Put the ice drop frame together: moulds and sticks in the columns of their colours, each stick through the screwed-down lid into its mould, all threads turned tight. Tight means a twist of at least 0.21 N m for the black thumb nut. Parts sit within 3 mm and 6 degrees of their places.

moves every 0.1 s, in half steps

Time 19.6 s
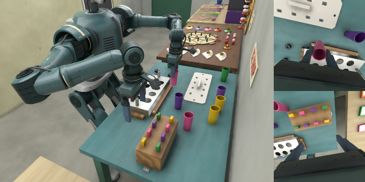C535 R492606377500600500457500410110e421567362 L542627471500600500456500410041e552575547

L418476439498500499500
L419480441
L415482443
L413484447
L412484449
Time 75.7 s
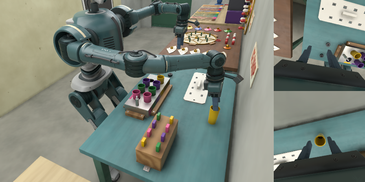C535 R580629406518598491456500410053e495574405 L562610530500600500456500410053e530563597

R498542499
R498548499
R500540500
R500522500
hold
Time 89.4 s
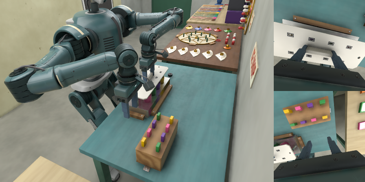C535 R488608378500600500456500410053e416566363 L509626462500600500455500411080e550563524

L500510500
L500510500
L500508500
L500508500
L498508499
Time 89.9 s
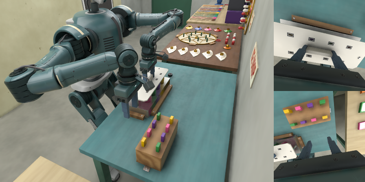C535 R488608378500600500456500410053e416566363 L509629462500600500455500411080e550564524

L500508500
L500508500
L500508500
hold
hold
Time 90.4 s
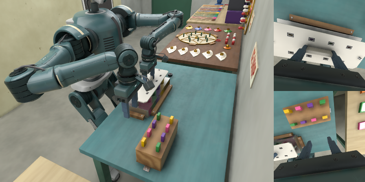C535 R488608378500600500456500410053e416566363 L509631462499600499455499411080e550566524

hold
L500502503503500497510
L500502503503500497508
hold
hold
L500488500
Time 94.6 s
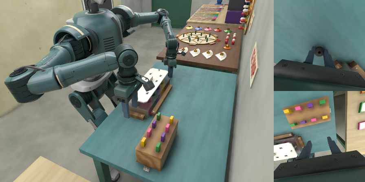C535 R488608378500600500456500410053e416566363 L546655518500600500507500400029e538575588

L500480500500502500500
L498458496
L489434482500506500500e505472497
L479416469500510500500
L469416453501512498500
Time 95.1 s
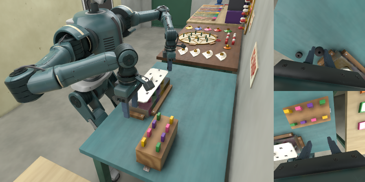C535 R488608378500600500456500410053e416566363 L544639513500600499502499400029e539570587

L461424438501512498500
L456434426502514501500
L452442420502514501500
L451452416500514500500e535466404
L449458415499516502500
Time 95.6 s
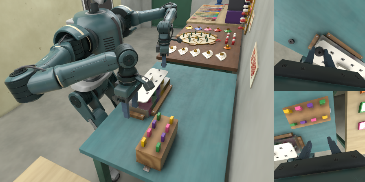C535 R488608378500600500456500410053e416566363 L531622491500600500488500401029e549562566

L446462412500516500500
L446468412500516500500
L446472409499516502500
L444476408497516500500
L443480407498516499500
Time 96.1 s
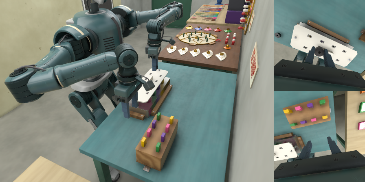C535 R488608378500600500456500410053e416566363 L516614466500600500473500404029e552557535

L444484408500514500500e476486393
L444488408500514500500e467488396
L444494405499514502500e459492400
L444500405499514502500
L444506408498514499500
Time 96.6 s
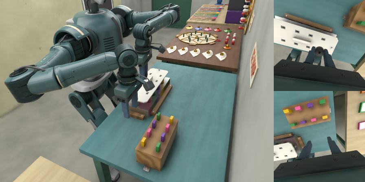C535 R488608378500600500456500410053e416566363 L501612440500600501461501408029e542554506

L451520419498510499500
L462532434497508500500
L481536463
L495534488
L501520498500502500500
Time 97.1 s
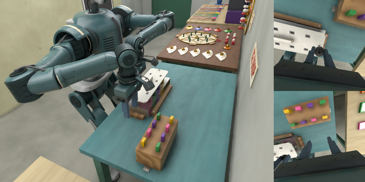C535 R488608378500600500456500410053e416566363 L494620428500600500456500410029e533559492

hold
L500500500500500500500
hold
hold
L495516503
L489532504
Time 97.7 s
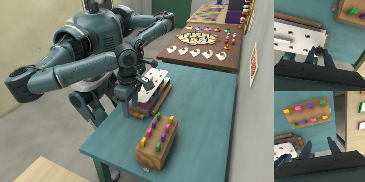C535 R488608378500600500456500410053e416566363 L493622428500600500456500410029e533560492

L490536502
L496528502
L500514500
hold
hold
hold
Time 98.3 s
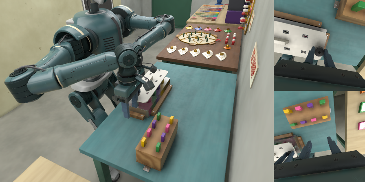C535 R488608378500600500456500410053e416566363 L492627429500600500455500410029e533564491

L500504500
L500508500
L500510500
L500512500
hold
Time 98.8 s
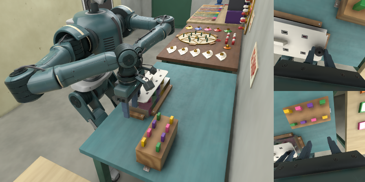C535 R488608378500600500456500410053e416566363 L492630429500600500456500410029e533565491

L500506500
hold
hold
L500500500
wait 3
L500500500500500500516
hold
hold
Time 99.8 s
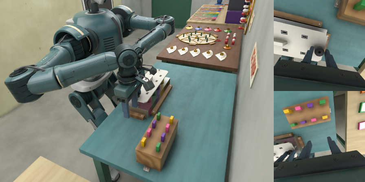C535 R488608378500600500456500410053e416566363 L492630429500600500456500410042e533565491

hold
hold
hold
L500494500
L500478500
L504466508500498500500
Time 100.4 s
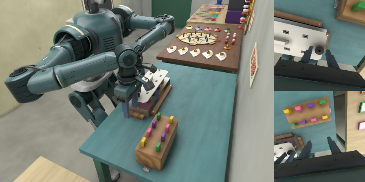C535 R488608378500600500456500410053e416566363 L493626429500600500456500410045e533564491

L510466532502496501500
L519472558500492503500
L531482584500488503500
L535490601500486506500e555492589
L536496606500484506500e552494599
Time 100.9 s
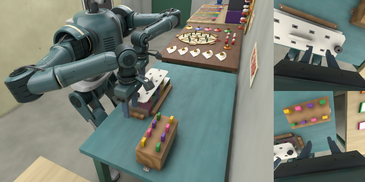C535 R488608378500600500456500410053e416566363 L499621449497600499465498406045e544560507

L534502605502484507500e544500603
L534506608502482507500
L534508608502482507500
L534512605503482505500
L534514605503480505500
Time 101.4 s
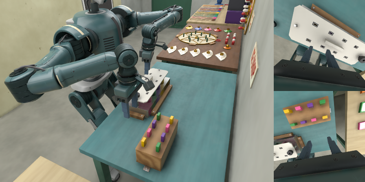C535 R488608378500600500456500410053e416566363 L508623478491600499481498402045e552562538

L536514606504480508500
L535516604504480508500
L534520605502480507500
L533522604502482507500
L532526601502482507500
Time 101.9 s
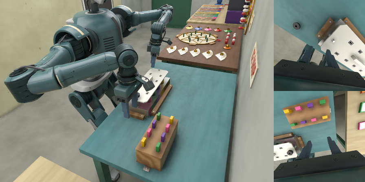C535 R488608378500600500456500410053e416566363 L517628507484599498500498400045e545567578

L534530599502482507500
L533536597502484504500
L530544591502486504500
L526554577502486504500
L522558558502490504500
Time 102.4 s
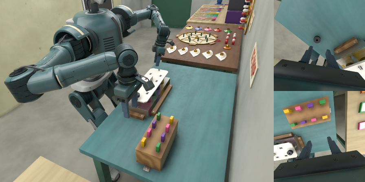C535 R488608378500600500456500410053e416566363 L525640532480598496515499401045e522571605

L512548529502494501500
L504534508
L500516500
L500502500500500500500
L500498500
hold
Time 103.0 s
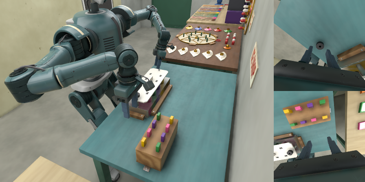C535 R488608378500600500456500410053e416566363 L526646535480598497516500401045e520572606

hold
L498520499
L498538499
L498540499
L500532497
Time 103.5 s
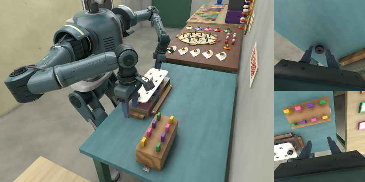C535 R488608378500600500456500410053e416566363 L525652534480598497516500401045e522573605

L501518498
L500506500
hold
hold
L500500500500500500481
hold
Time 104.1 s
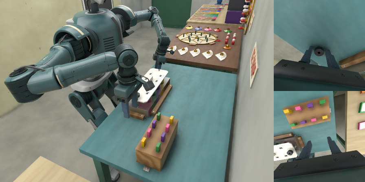C535 R488608378500600500456500410053e416566363 L525655534480598497516500401040e522574604

hold
hold
L500496500
L498482496500496500500
L500464487500492500496
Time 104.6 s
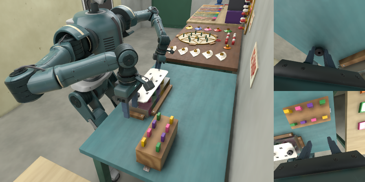C535 R488608378500600500456500410053e416566363 L525653534480598496517500401029e522574605

L500444466500484500500e518486489
L500430445500474500500
L500426435500466500500
L499428433500464500500
L499432433500464500500
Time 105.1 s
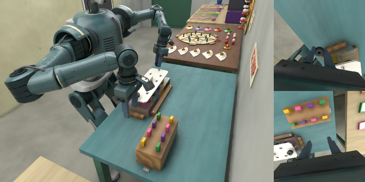C535 R488608378500600500456500410053e416566363 L526635519481598491541500409029e530570598

L500434429500462500500
L501434425500462500500
L501438428498466499500
L501450438498474499500e534470442
L500468450500482500500
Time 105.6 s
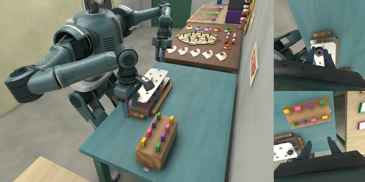C535 R488608378500600500456500410053e416566363 L526618500485598486568500426029e542563582

L501496472
L499516489497496500500
L500516497
L500506500500500500500
hold
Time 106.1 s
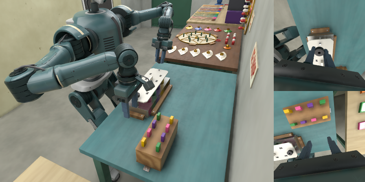C535 R488608378500600500456500410053e416566363 L526619496485598485571500430029e544563578

hold
hold
L498520496
L496540492
L496544492
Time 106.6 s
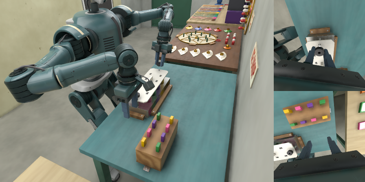C535 R488608378500600500456500410053e416566363 L526624495485598486571500429029e545565577

L500534497
L500518500
hold
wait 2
L500504500
L500510500
